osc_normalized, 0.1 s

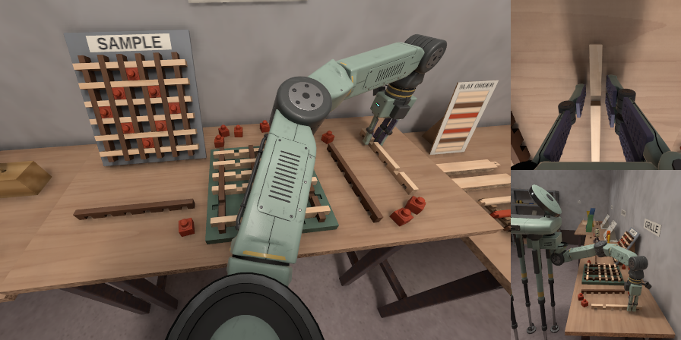R 690 -452 24, 0 0 -100, 0 -100 0, 27. Base. Head -7 47. Camera 235 -10 416, 68 -8 -73, -12 -99 0

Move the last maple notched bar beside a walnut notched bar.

[0.000, 0.000, 0.000, 0.000, 0.000, 0.000, 0.89, 0.000, 0.000, 0.000, 0.000, 0.000]
